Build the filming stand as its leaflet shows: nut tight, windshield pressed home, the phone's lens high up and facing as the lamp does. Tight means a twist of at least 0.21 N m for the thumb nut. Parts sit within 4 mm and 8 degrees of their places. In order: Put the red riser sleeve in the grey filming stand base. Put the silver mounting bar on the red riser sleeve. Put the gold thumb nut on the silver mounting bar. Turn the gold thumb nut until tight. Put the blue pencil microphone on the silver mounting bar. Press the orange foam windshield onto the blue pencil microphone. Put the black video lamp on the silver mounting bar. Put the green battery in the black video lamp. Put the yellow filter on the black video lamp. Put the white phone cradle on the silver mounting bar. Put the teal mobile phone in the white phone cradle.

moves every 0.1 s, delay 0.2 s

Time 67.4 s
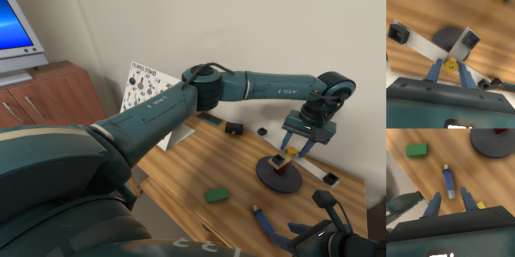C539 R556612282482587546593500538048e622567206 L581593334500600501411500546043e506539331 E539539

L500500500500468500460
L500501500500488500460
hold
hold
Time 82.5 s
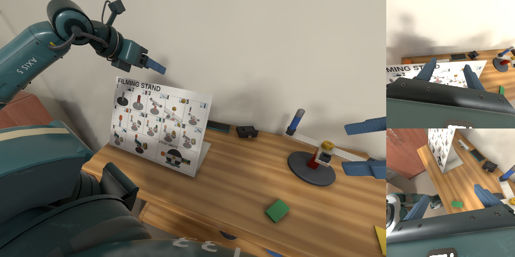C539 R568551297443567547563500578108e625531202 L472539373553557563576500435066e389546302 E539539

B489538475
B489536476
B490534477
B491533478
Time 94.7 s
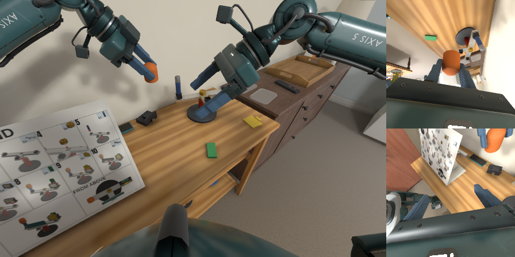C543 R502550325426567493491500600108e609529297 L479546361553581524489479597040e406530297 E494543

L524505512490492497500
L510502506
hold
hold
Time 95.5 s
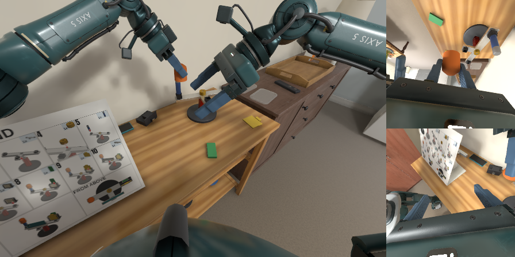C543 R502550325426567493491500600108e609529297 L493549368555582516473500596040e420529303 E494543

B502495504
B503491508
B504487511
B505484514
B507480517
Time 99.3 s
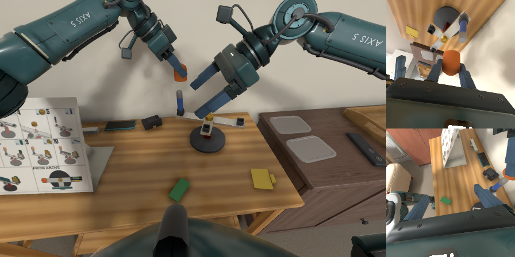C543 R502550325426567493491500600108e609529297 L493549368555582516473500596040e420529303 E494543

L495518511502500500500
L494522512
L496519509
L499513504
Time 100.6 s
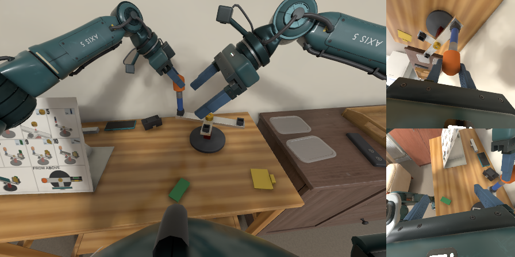C543 R502550325426567493491500600108e609529297 L491561373555582518474496596040e419535303 E494543

L500505500
L500503500
hold
hold
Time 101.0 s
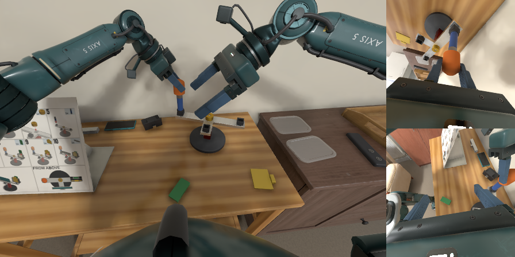C543 R502550325426567493491500600108e609529297 L491564373555582519474496596040e418537303 E494543

hold
L500505500
L500511500
L500515500
L500514500
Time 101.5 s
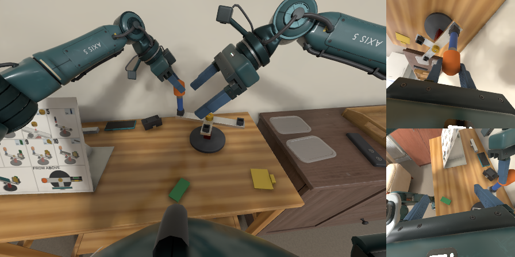C543 R502550325426567493491500600108e609529297 L491566373555582518474496596040e418538303 E494543

L500510499
L500507499
hold
hold
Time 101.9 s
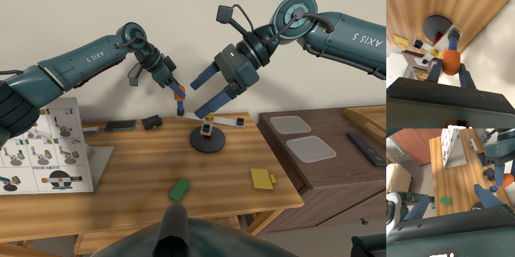C543 R502550325426567493491500600108e609529298 L491570373555581519473495596040e417540303 E494543

L500506500499500501515
hold
hold
hold
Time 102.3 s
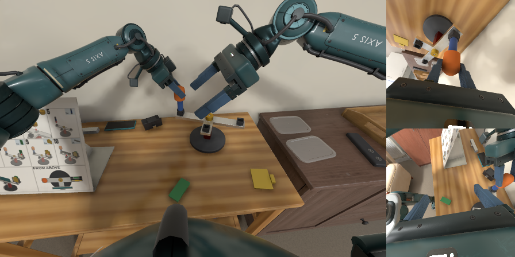C543 R502550325426567493491500600108e609529298 L491570373555581519473495596039e417540303 E494543

hold
hold
hold
hold
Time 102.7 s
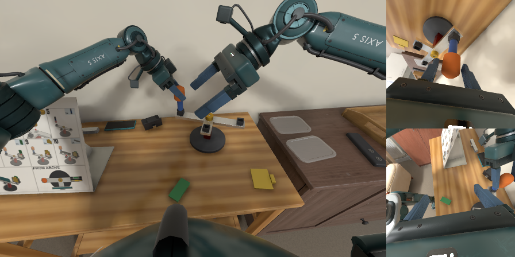C543 R502550325426567493491500600108e609529297 L491571373555582519473496596054e417541303 E494543

L500499500
L499498500
L494492498
L487483497500501501500
L479481498501505504500
L472488502503512509500
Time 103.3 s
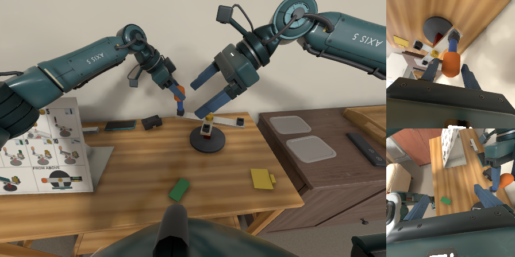C543 R502550325426567493491500600108e609529297 L489569372555582519473496596054e416539302 E494543

L468500507505518514540
L467512511507524519540
L467521512508527521540
L469526512508527522540
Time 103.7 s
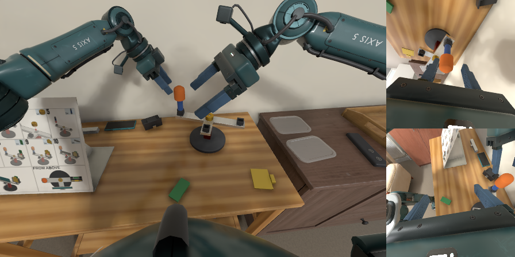C543 R502550325426567493491500600108e609529297 L477566374545589514494488599062e418534303 E494543

L471530512508527522535
L474535511508528522500
L478541510509528522500
L481546509509528522500
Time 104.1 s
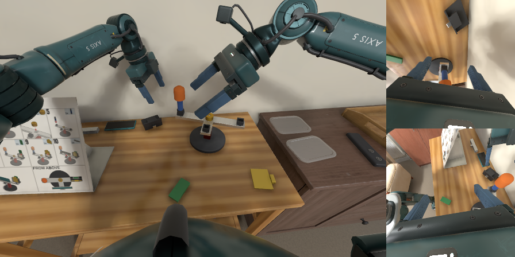C543 R502550325426567493491500600108e609529297 L464577379519597512538482591098e424535305 E494543

L484550507508527522500
L487551506508526521500
L491545505507522517500
L494532504505515512500
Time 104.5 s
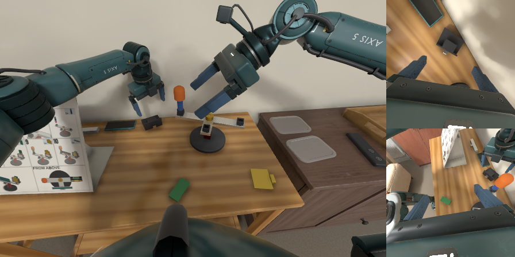C543 R502550325426567493491500600108e609529297 L457594382496598520571489569110e424540305 E494543

L497517502503508507500
L499507501
L500501500500501500500
hold
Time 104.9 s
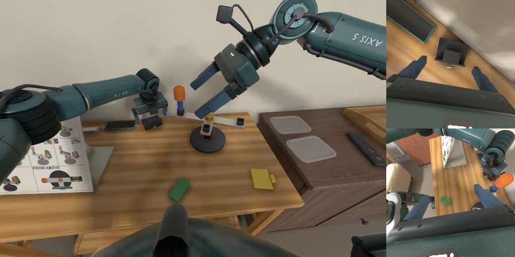C543 R502550325426567493491500600108e609529297 L454609384483594530587500549110e424546305 E494543

hold
L499504502
L498510504501500500500
L497518506
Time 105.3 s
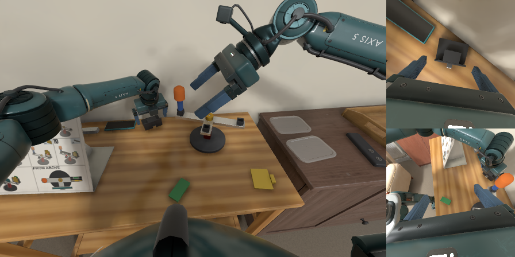C543 R502550325426567493491500600108e609529297 L454609384483594529587500549110e424546305 E494543

L496523508501500500490
L496522508
L497519506
L498513504
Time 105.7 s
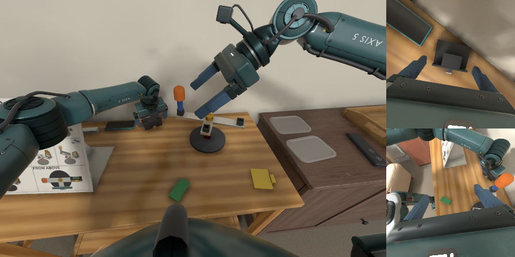C543 R502550325426567493491500600108e609529297 L453617387483594530587499549103e428551305 E494543

L499508502
hold
hold
L500501501500499500460
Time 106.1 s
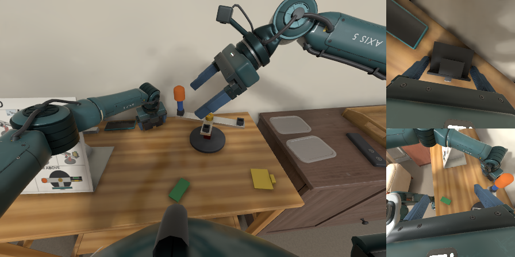C543 R502550325426567493491500600108e609529297 L452622388484594531587499549100e430553305 E494543

L500501501500499500460
L500501500500500500460
L500501500500500500460
L500501500500500500490
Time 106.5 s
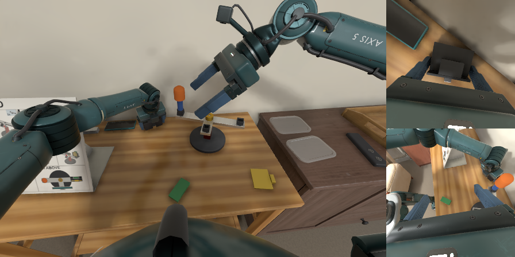C543 R502550325426567493491500600108e609529298 L452622389483594531587499549084e430554305 E494543

L500501500500500500490
L500501500500500500490
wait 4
R508500501 L500497500
R517500502 L501491499
R530500503 L502478496500501500500
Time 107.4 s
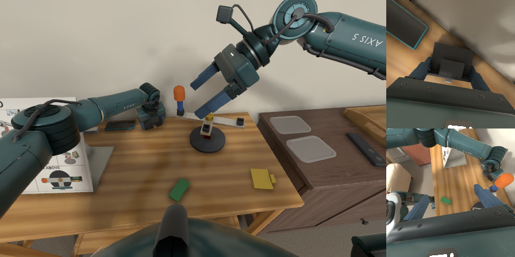C543 R502550325426567493491500600108e609530297 L452622388483594531587499549084e430553305 E494543

R539500503 L504465494501503500500
R535499503 L506453493503506499500
R524500502 L508445493504510498500
R510500501 L508439494505514496500
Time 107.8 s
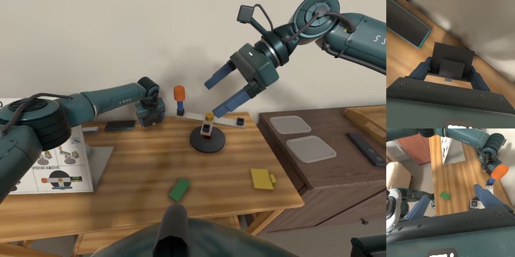C543 R515549327426567493491500600108e617533289 L453611386484593532588499547084e423546304 E494543

R503500501 L509437494507518496500
L510436494508520495500
L512438492508522495500
L515443490509524495500
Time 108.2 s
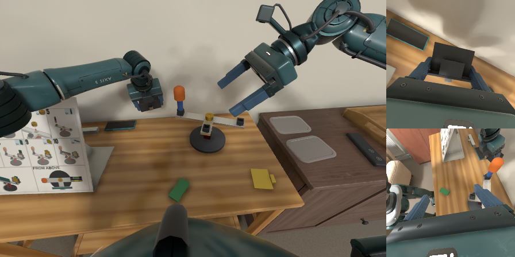C543 R520549327426567493491500600108e618533288 L457585383497590543596491526084e411534300 E494543

L518449487510526494500
L521457482511528493500
L525463477512530493500e477497484
L529468471512531493500e480502486
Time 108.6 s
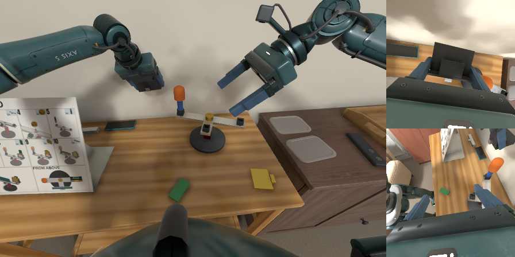C543 R520549327426567493491500600108e618533288 L464562378521583552598482488084e401530294 E494543

L532471467512531493500
L535475462512531493500
L537480458512531493500
L539489455512531493500
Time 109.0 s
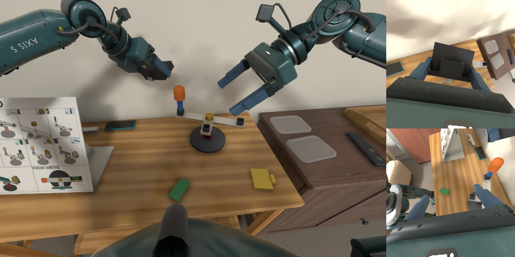C543 R520549327426567493491500600108e618533288 L474550368548572550584480449084e395531290 E494543

L540500453511530493500
L539515453510528493500
L537526454510526494500
L534532457509523494500
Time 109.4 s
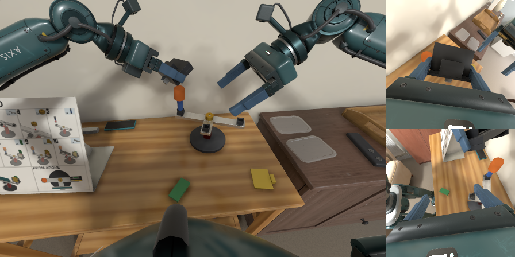C543 R520549327426567493491500600108e618533288 L492545346576557532547488412084e392540288 E494543

L530531461507521495500
L522525470505515497500
L514516481503510498500
L507508491502505499500
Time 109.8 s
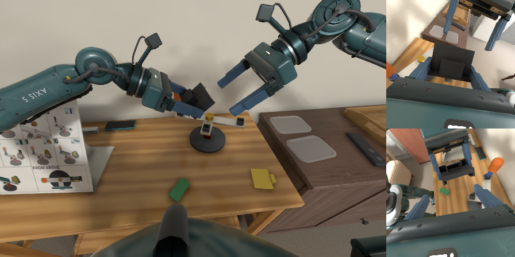C543 R520549327426567493491500600108e618533288 L506558329587548512515497401084e394553289 E494543

hold
hold
hold
R497503498
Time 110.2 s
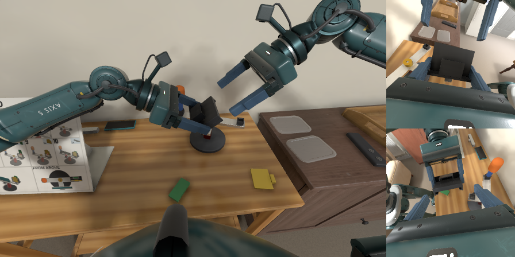C543 R520549327426567493491500600108e618533288 L509561326588547508509499400084e395555289 E494543

R494507495
R488512493499500500500
R484515493499500501490
R483516495e495500506
R485514497
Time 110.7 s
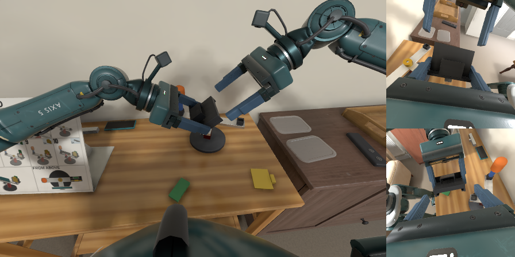C543 R517552325426567493491500600108e618534289 L509561326588547508509499400084e395555289 E494543

R489509498
R494506499
R498502500
hold
